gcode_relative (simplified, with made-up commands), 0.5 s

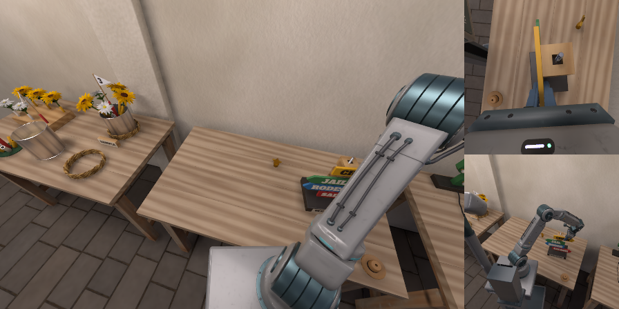R 401 -345 249, 5 38 -92, 99 -10 1, 8. Base. Camera 2 150 804, 66 0 -75, -1 -100 0

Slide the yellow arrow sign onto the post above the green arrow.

G91 G1 X-0.8 Y0.0 Z-10.6 A-0.3 B-0.1 C-0.1 S20.2
